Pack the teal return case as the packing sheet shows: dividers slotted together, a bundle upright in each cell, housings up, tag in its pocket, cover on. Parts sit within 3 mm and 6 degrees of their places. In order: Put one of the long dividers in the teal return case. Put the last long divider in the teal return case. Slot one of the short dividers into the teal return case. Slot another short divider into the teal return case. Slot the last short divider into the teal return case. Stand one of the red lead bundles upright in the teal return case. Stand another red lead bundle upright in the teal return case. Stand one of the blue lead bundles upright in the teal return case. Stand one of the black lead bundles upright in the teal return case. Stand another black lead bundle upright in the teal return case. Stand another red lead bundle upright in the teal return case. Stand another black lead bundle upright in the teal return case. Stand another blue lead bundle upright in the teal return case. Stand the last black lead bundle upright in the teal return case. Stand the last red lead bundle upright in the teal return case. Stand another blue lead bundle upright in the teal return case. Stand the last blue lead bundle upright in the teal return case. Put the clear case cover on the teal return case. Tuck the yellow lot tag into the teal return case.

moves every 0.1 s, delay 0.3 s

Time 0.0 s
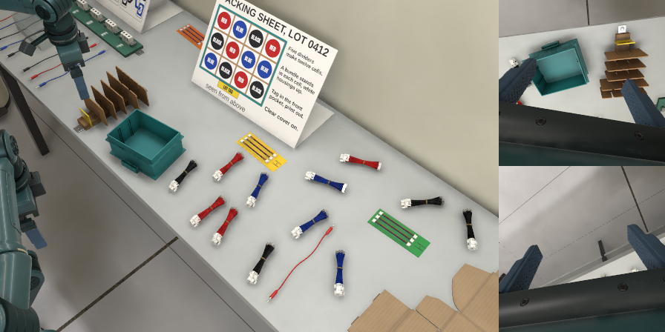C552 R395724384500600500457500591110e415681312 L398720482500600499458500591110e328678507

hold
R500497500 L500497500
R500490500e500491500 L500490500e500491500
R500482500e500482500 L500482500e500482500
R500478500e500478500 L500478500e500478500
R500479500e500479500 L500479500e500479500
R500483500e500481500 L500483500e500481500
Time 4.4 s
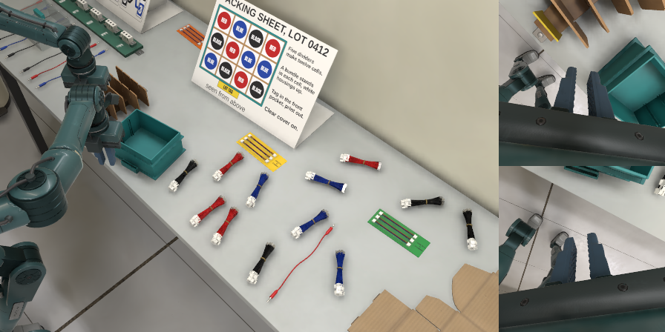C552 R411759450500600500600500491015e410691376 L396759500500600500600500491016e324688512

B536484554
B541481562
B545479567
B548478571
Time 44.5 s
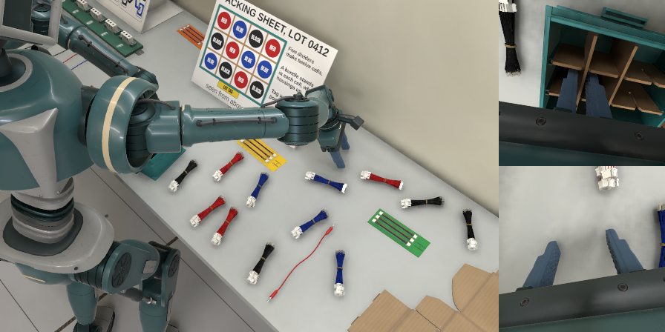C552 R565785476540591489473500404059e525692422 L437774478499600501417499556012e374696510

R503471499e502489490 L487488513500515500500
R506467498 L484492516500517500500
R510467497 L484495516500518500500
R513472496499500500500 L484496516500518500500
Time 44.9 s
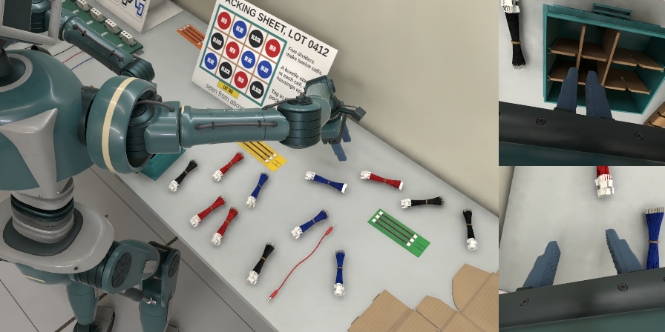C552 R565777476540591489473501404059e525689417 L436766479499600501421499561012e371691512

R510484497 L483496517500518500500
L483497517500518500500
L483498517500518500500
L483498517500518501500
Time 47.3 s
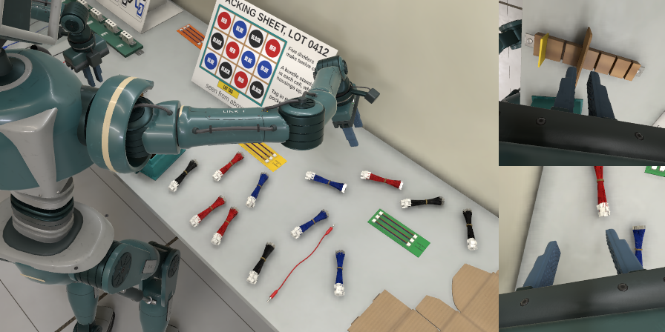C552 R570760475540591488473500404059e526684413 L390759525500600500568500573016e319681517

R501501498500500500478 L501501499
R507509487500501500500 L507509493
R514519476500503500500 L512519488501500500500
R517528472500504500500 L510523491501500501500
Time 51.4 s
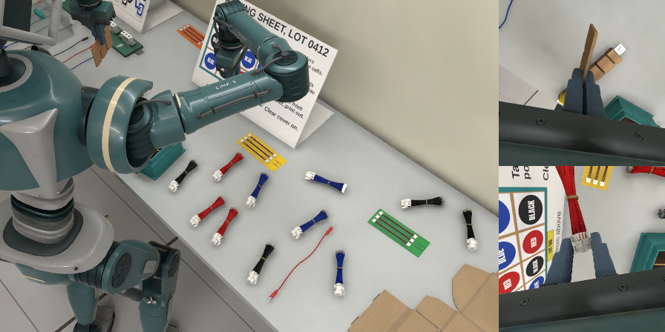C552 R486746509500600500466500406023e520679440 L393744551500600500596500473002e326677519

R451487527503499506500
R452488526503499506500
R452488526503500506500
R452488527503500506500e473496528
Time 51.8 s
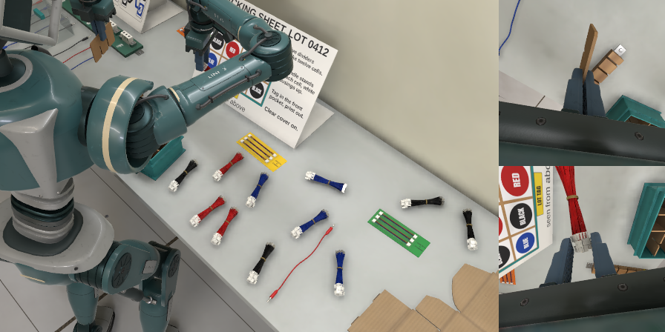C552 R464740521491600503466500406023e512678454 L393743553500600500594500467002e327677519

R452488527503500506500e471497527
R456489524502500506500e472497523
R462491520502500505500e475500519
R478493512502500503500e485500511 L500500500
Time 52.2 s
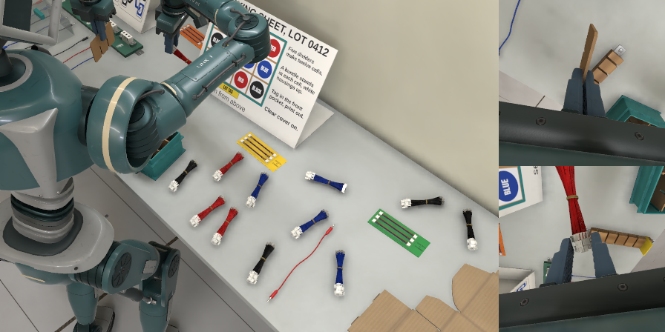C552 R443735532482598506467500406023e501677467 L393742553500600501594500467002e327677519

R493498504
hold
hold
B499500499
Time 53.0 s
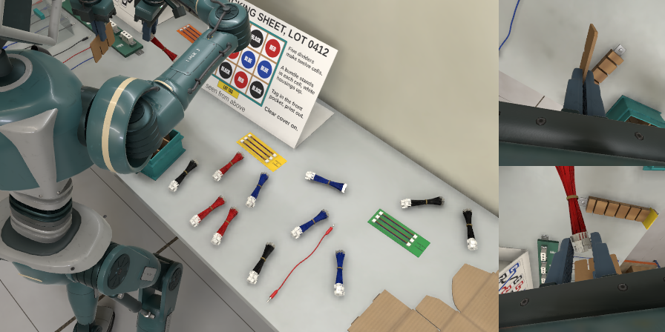C552 R430732539476597509466500406023e491676475 L394743552500600500594500466002e327677519

B448487467
L500499500 B443485463
B441484461
B442485462
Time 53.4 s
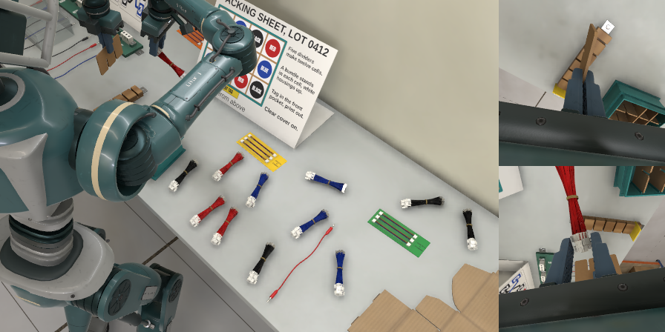C552 R438732520476597510460500408023e494676456 L402743536500600500592500460002e333677509

B446487465
B453488469
B463490475
B475493483
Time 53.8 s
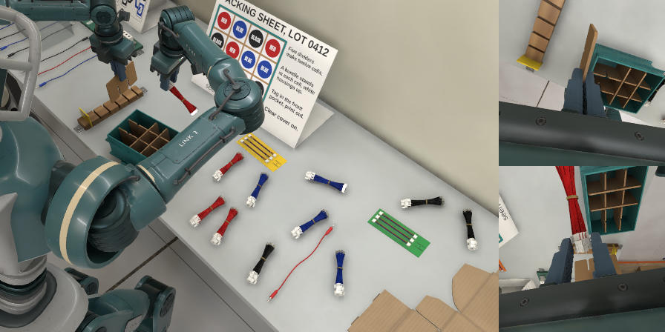C552 R448731490477597513451500413023e497676417 L414743510500600500587500451002e343677489

B488496492
hold
hold
hold
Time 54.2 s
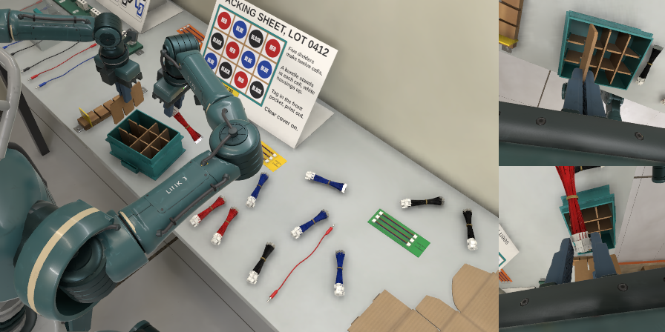C552 R453731467479597515444501417023e496676391 L421742489500600501583500444002e348677474

hold
hold
hold
L500503500
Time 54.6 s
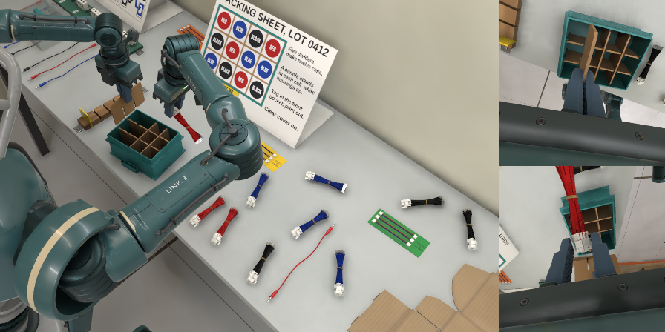C552 R453732467479597515444500417023e496676390 L421743490500600500583500444002e348677474

L500517496
L499531493
L500532495
L500526498
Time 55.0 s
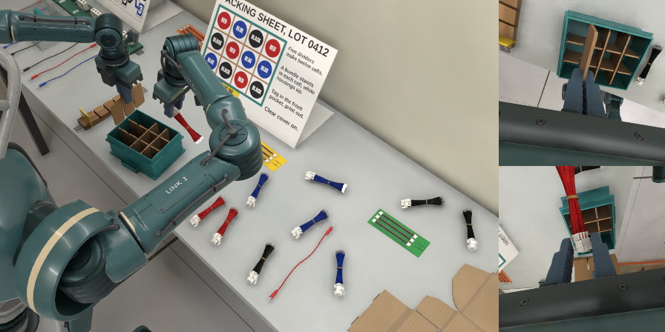C552 R453731467479597515444500417023e496676390 L421744490500600500583500444002e348677474

L500522500
L500520499e505507500
L500519500
L500518500
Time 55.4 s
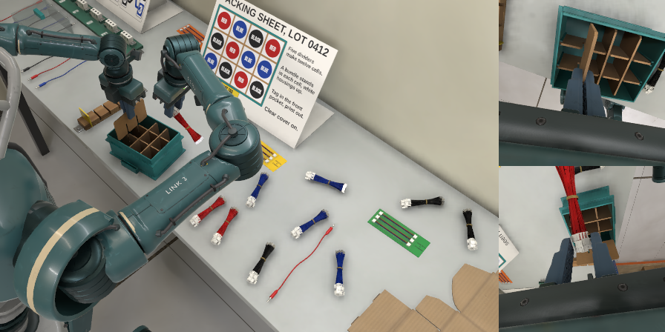C552 R453731467479597515444500417023e496676390 L421757488500600500583500444002e349684474

L500519500
L500519500
L500521498
L500519500
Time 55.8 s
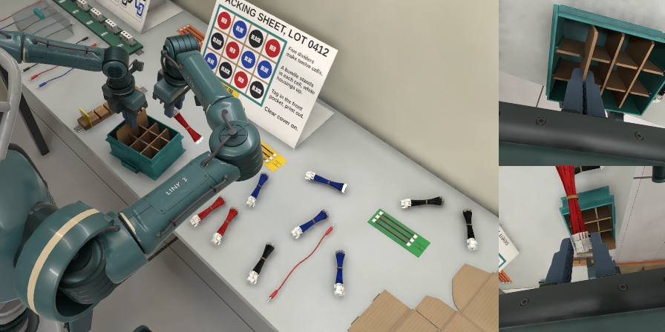C552 R453731467479597515444500417023e496677390 L421766488500600500583500444002e351688474

L500511500
hold
hold
L500500500500500500510
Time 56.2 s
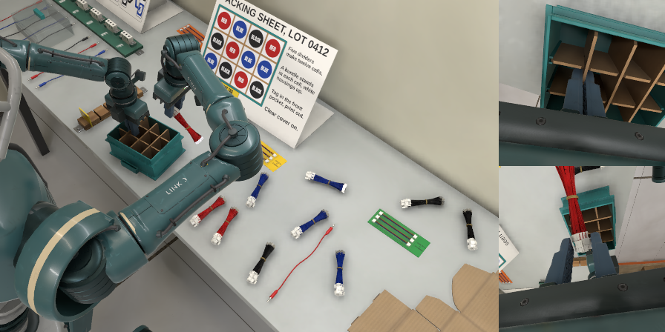C552 R453732467479597515444500417023e496677390 L421774488500600500583500444002e352692473

hold
hold
hold
R499499501501500501500 L500498500
R496495507505500507500 L500488500
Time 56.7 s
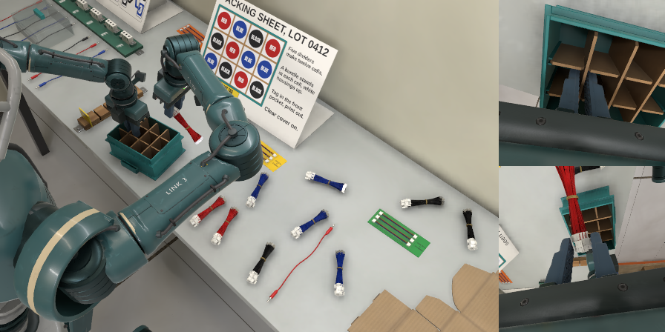C552 R453732467479597515444500417023e496677390 L421774488500600500583500444012e352693473

R493491513509500513500 L500478499
R492490517510500515500 L502475492502500498500e493483502
R492493518511500516500 L503478483504501495540
R492498517511500516500 L503486468507503493540
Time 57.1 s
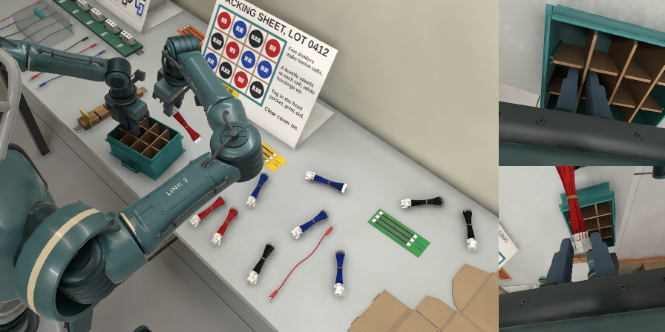C552 R452731468477596516444500417023e497678389 L421773488500600500583500444012e352692473

R492504516511500516500 L505494454509504491540
R494509513511500516500 L506500447509503490539
R495513509511500515500 L508502448509503490500
R496514506511500515500 L515503449509503491500e522502498
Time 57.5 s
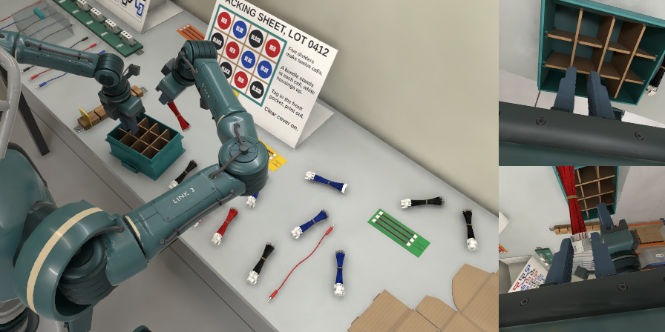C552 R448728476453582531444500417023e499685387 L422763480506600507582499442021e347685474

R497514504511501516500 L522503451510503491500
R498514502511500516500 L528502455510503491500
R498516501510500514500 L533501457510503491500
R498525501506500509500 L537501460510503491500
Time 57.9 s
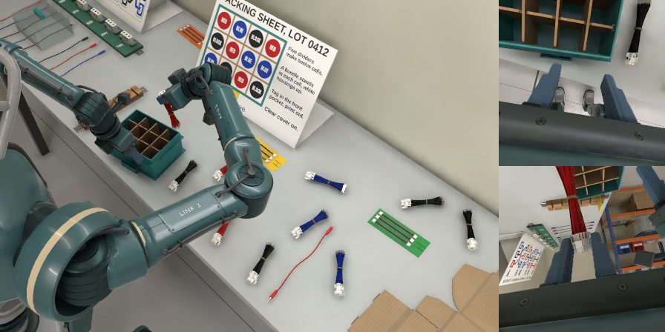C552 R445732481435563543444500417023e500699383 L427763457521595522578497438057e350685474

R499532500 L540500463510503491500
R500535500 L542499466511503491500
R500536500 L542499468511503491500
R500535499 L540498471510503492500
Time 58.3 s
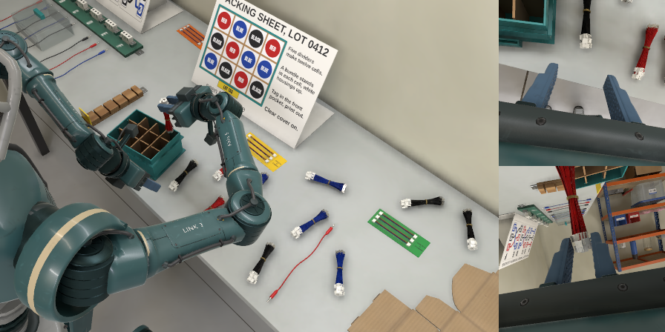C552 R445740481425542551444500417023e498714379 L441764438535587535575497433060e371691468

R500532500 L535498476508502494500
R500520500 L521499486505501496500
hold
hold
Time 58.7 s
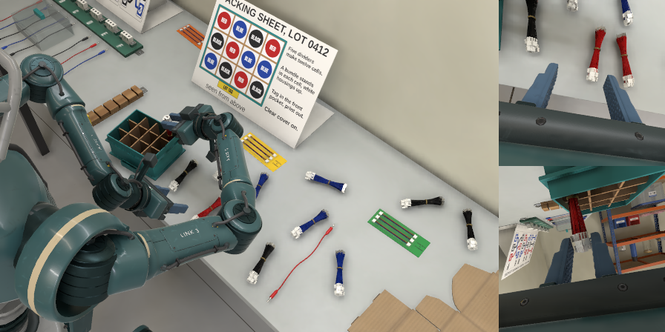C552 R445754481424541551444499417023e494722379 L457764426546576546572499430060e391696454

hold
hold
hold
hold
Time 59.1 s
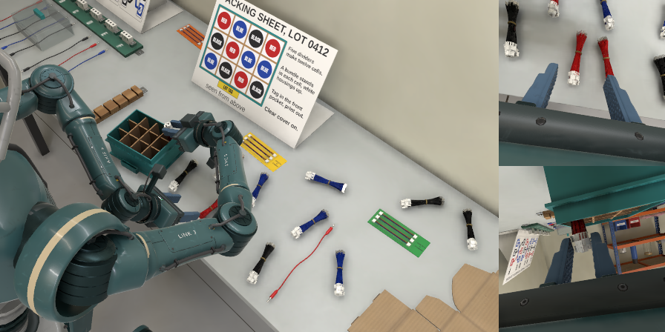C552 R445761481425542551444499417023e492724379 L465763421550571550571500429060e396697449

L501500501
hold
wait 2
L503515505501500500478
L506530510501501500500
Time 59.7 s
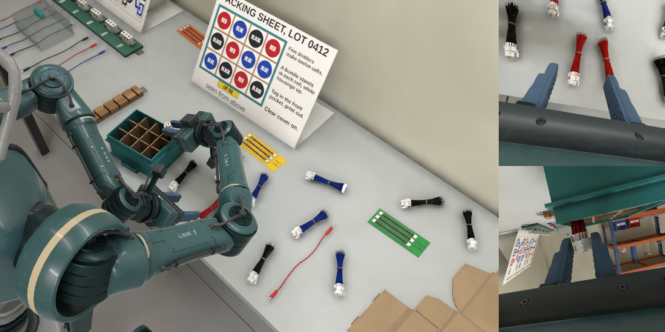C552 R445761481425541551444499417023e492724379 L465763421550571550571500429060e396697450

L505535509e495526496
L503534505e493531495
L501529501e493529494
L500521500e493525495
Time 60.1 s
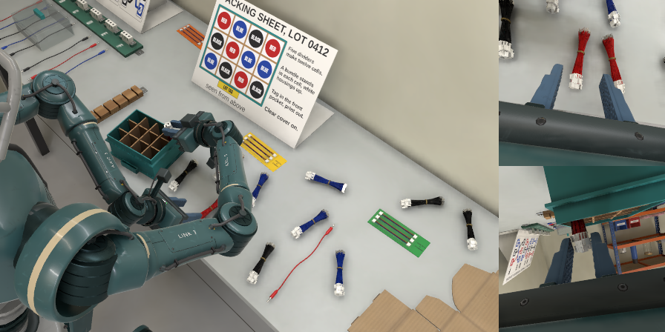C552 R445761481424541551444499417023e492724379 L467772424551570550570501429044e396700449

L500511500e494515498
hold
hold
L500500500501500500476
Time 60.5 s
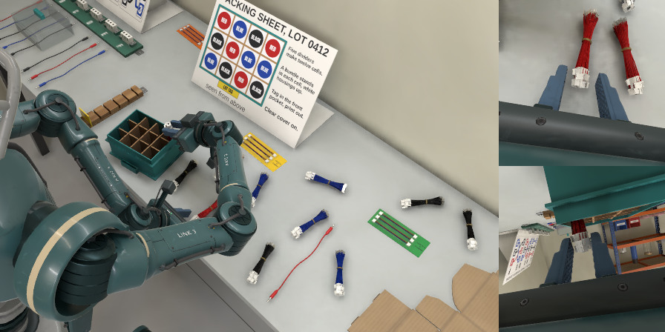C552 R445761481425541551444499417023e492723379 L467783424550570550570501428038e392713447

hold
hold
hold
hold
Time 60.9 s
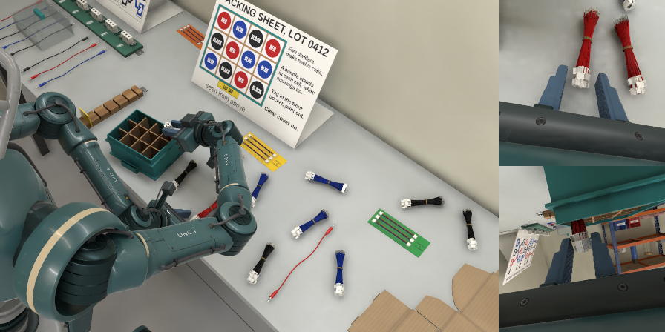C552 R445761481425541551444499417023e492723379 L467783425550570551570502428033e392714446

hold
hold
hold
R500500500500500500510
R500500500500500500505
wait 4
R500494500
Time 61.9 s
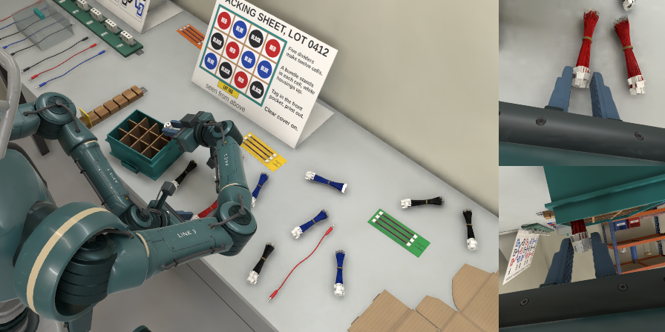C552 R445761481425541551444499417023e492723379 L467783425550570551570502428024e392714446

R500483500
R503478498502500498500
R507480493504499495500
R514487485507498492531
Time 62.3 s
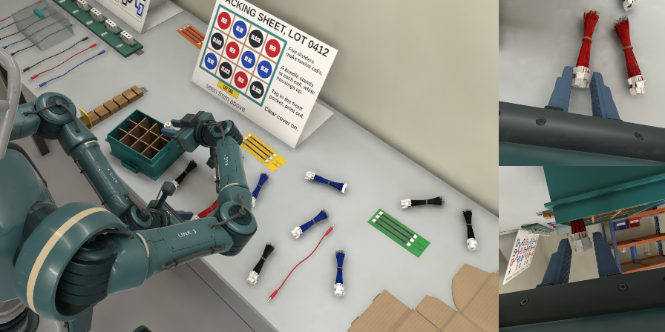C552 R445760481425541551444499417028e492723379 L467783425550570551570502428024e392714446

R521494478509497489500
R525499474511497487500
R526500474511497486500
R526501474511496486500
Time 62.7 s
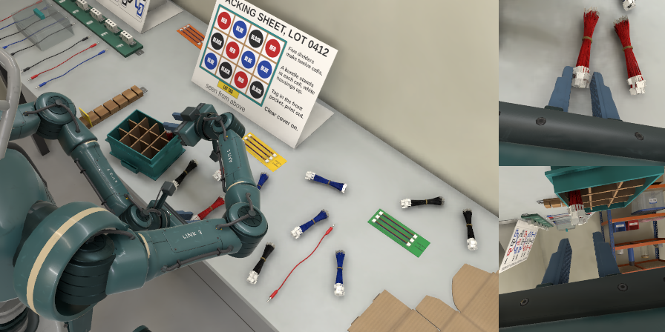C552 R448752478427544553445509417032e498718374 L467783425551570551570501428024e392714446

R526501474511495486500
R526503473510495485500 L499493501498499499500
R525503473509496485500 L498480502496497498500
R526502474509496485500 L496471505492494498500
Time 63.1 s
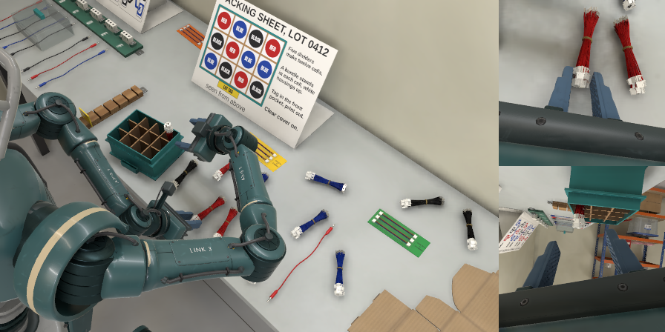C552 R460752467434549557454534418059e506716360 L467783425550570551570502428024e392714446

R526502474509495485500 L492470510489491497500
R526503474509495485500 L489472514487490496500
R526504474508495484500 L487473517486489496500
R526503474508494484500 L486474518486489496500
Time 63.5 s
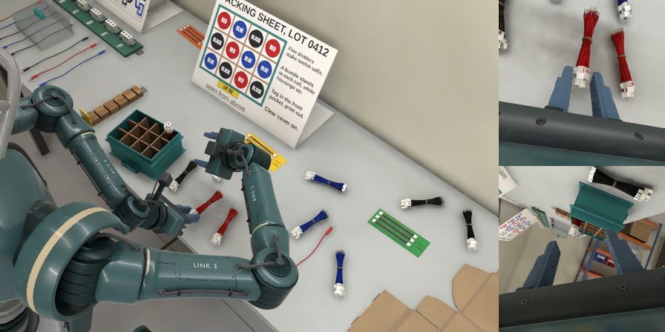C552 R471753455442554561469555423059e510713346 L466776425550572548573495432024e390711450

R526503473507494484500 L485475518486489497500
R526503473507494485500 L485477519486488497500
R526503474507494484500 L485477519487488497500
R526504474506494484500 L484478519487488498500
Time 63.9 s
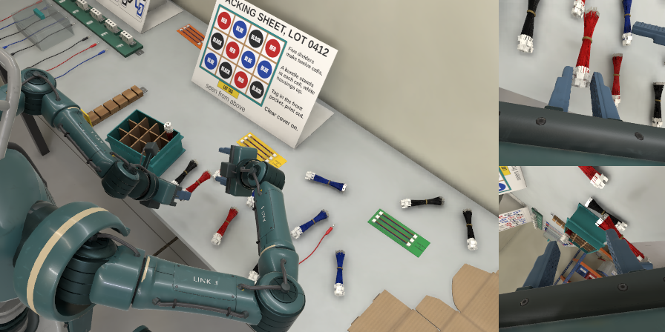C552 R483754443451558565490570430059e512709333 L460764432547578540582477448024e379707460

R526503473506494484500 L484478520487487499500
R526503473505494484500 L484479521487487499500
R526503474505494483500 L483480521488487499500
R526503474505493483500 L482482522488487500500
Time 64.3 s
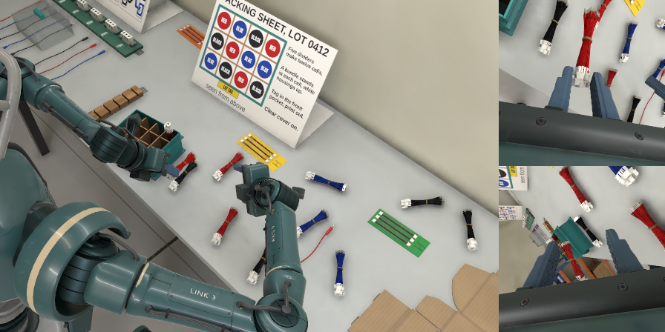C552 R493755433459562567512577437059e512703321 L454755439545583532588465467024e367705467

R526503473504493484500 L481484523487487500500
R527503473503493484500 L481485524487487500500
R526504473503493483500 L480487525488486501500
R526504474503493483500 L480489525489486502500
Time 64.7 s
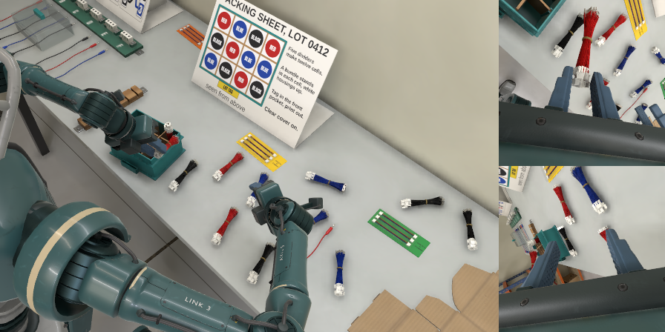C552 R507757420470565570540575447059e510697311 L446744449540589523591460496024e356702471

R526503474503493483500 L480490525489486502500
R527503473502493483500 L479491526488486502500
R527504472501492483500 L479492526488486502500
R527503473501492483500 L479494526489486503500
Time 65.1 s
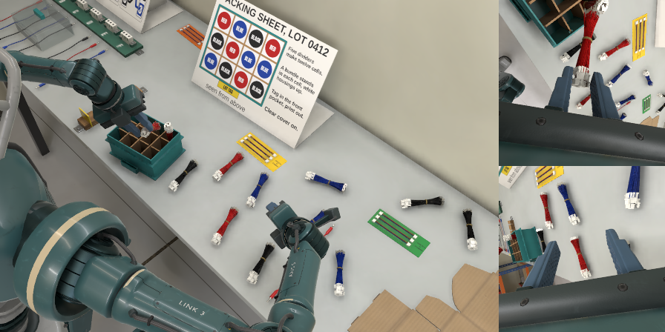C552 R518759408480568571562565456059e508689304 L437738460536592513590462522024e345700473

R526503473501493483500 L479495526489486503500
R526504473501493483500 L478495526490486503500e484493500
R527503473500492483500 L478496526490486504500
R526503473499492483500 L479497526490485505500
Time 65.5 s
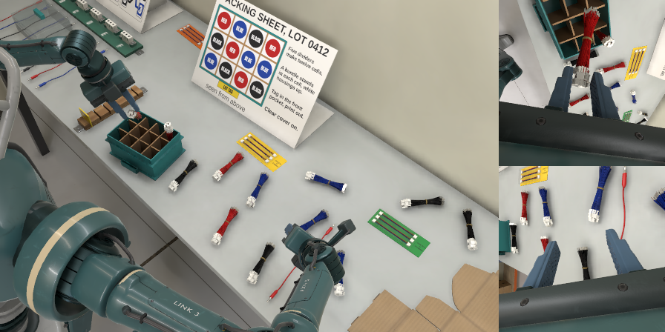C552 R529760398488570571579549464059e506682300 L429735470532595505584469545024e337699473

R526504473499492483500 L479498527490485505500
R526503473499492483500 L478498527490486505500
R525503473498493483500 L478499526491486505500
R519503480498495487500 L484500519494489504500
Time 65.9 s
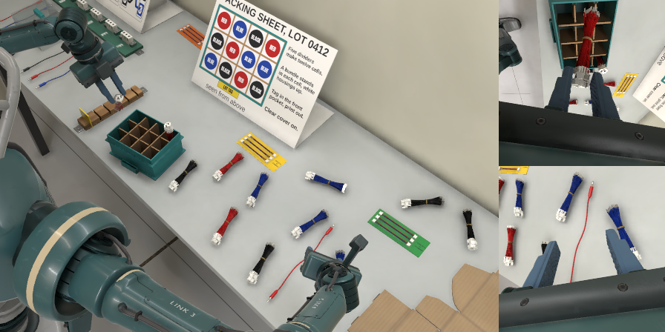C552 R542762384500571571594524476059e504678297 L418733483526596494571485569024e331697473

R509501491 L493500508497495502500
R502500498500499499500
hold
hold
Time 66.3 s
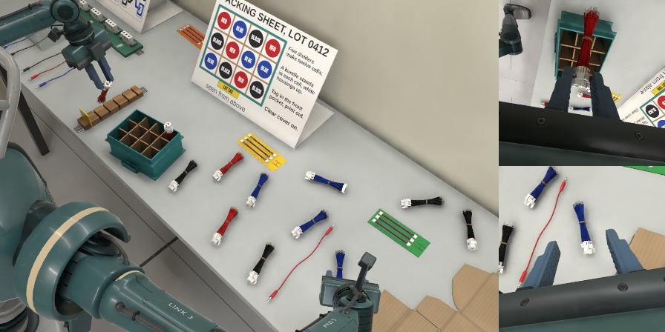C552 R553763374510571570599501485059e502677295 L409732493522597486556499583024e329696473

R498516506500499500478 L510501496496500494500
R497532512 L519502491491500488500
R498539511501498501500 L522504489489500485500
R499536505 L522504489490500485500
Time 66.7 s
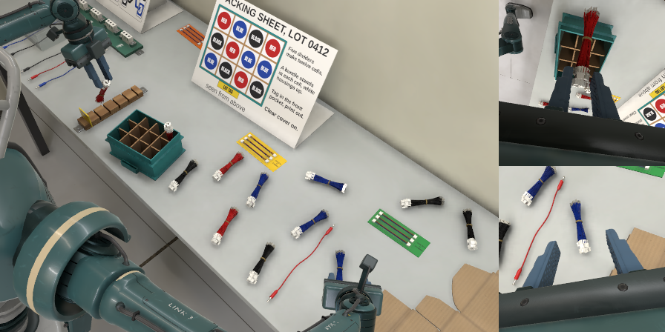C552 R553763373510571570599500486059e502678295 L408732493522597485556500583024e329696473

R499530502 L520505489490500485500
R499522500500500500476 L519507490490500485500
R499512500 L514513492490500487500
R500504500 L509518494492501489500e497517494
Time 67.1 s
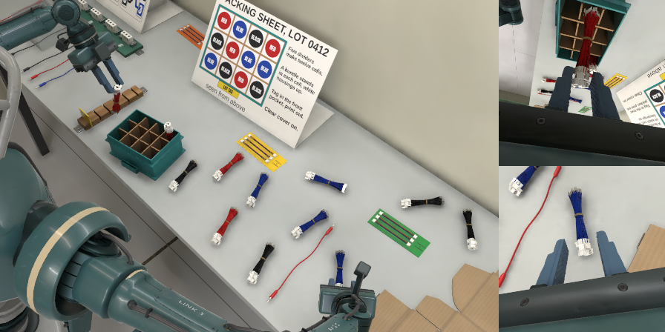C552 R552778377507570571599501489037e507687301 L417734489540587472556501583024e329702472

L505525497496500493500e497514495
L502531499499500498500
L501533500
L500533500500500500500
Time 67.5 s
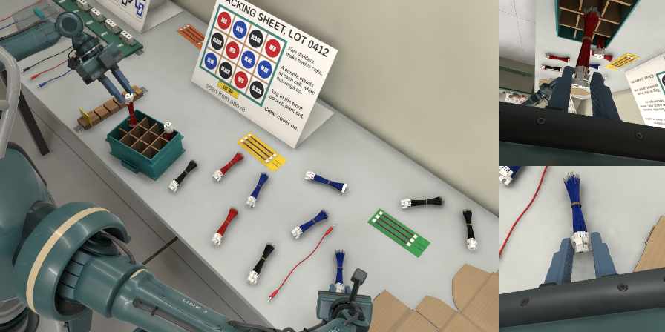C552 R552784377507570571599501489024e508691304 L424739485556573461556501583024e328710469

L500533500
L500530500
L500518500
hold
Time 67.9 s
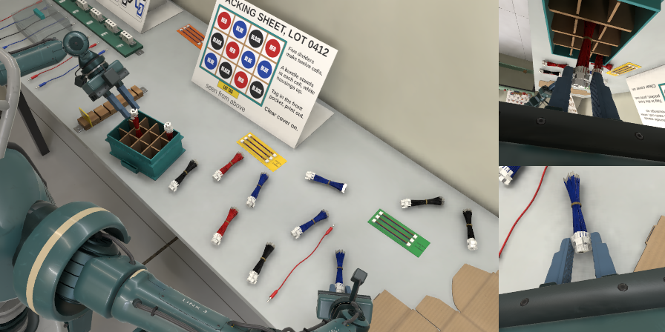C552 R552784377507570571599501489023e508691304 L424753485558571460556501583024e329716467

hold
L500500500500500500510
L500500500500500500505
hold
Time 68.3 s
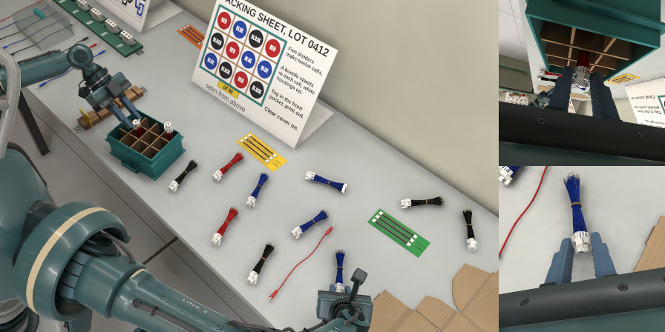C552 R552784377507570571599501489023e508691304 L424762485558571460556501583024e330719465

hold
R500499500499500501500 L501499500
R498488501499502503500 L501490500
R494475505499504505500 L500480500
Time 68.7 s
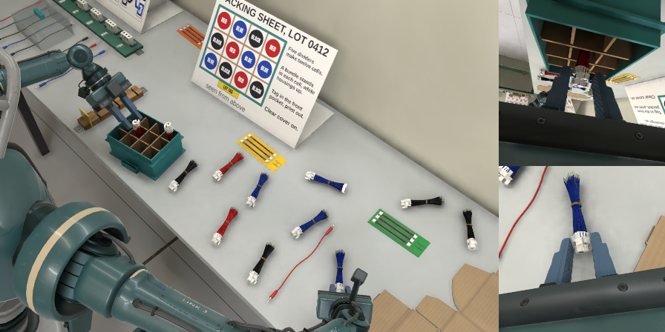C552 R552784377507570571599501489023e508691304 L424762485558571460556501583029e330719465

R486471513498507508500 L498477501503499498500
R479475520496509512500 L497480501506498496531e485491502
R476479524496511513500 L493486502509497495500
R476482525496512513500 L488490503512497494500
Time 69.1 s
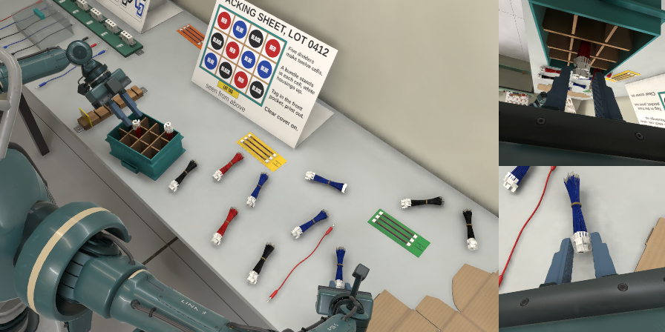C552 R551779378506571570599505486023e507688302 L424757485558571460556501583029e329718466

R473484527496512513500 L485493503514497494500
R472485527496512513500 L484496502514497494500
R471485528496513513500 L483498502515496493500
R471486529495514514500 L482498502515496494500
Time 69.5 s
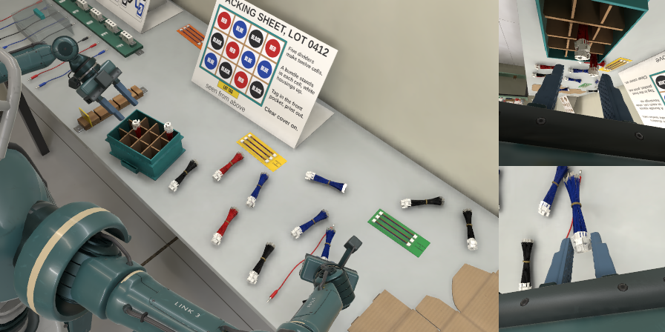C552 R542770386504576565594519472023e506683299 L422751486563571470553488584046e320715465

R471486529495514513500 L482498502515496495500
R470487530495514513500 L482499503516496495500
R470487530494514512500 L482500503516496495500
R470487530494514512500e509516525 L482500503516496496500
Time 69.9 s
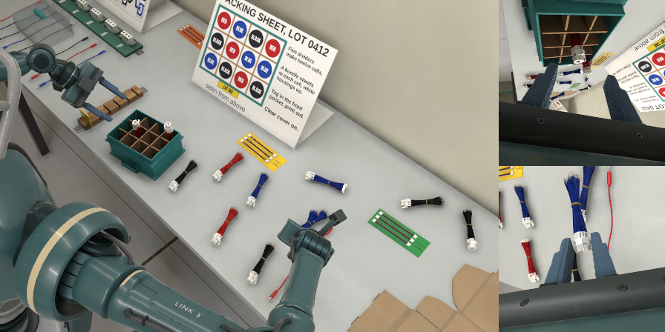C552 R528762400499581559580536452023e507686302 L414749487572569493545462581060e305713460

R470488530494515512500 L482500502515495496500
R469488530494515511500 L481500502515495497500
R469488530494515511500 L486500501520503500500
R469488530494515511500 L494500500528515506500
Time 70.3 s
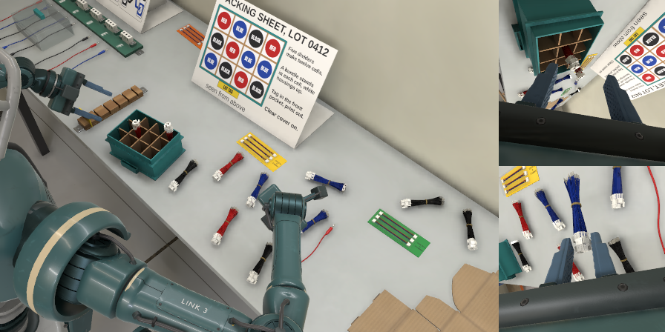C552 R514756413495586551560543433023e510693311 L405749489576564515537440571060e293709454

R469489530493515510500 L499501500533522511500
R469489530493515510500 L500500500534525513500
R470488530493515509500 L500500500534525513500
R469488531493516509500 L500500500535525512500
